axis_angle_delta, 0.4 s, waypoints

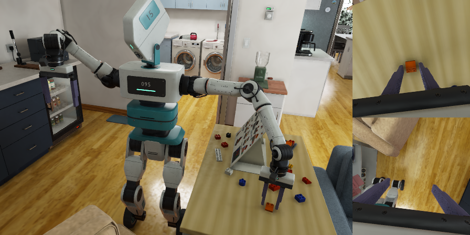R 407 -303 393, 0 0 -100, 0 -100 0, 128. L 402 645 30, 0 0 -100, -21 -98 0, 47. Base. Camera 1327 422 812, -89 -20 -41, -23 97 3

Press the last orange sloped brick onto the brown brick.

right position: 0.0 0.0 0.0
left position: 0.0 0.1 -1.0; rotation: 0.18 -0.90 -0.40 0.5; gripper: 3.8
base: 0.0 0.0 0.0
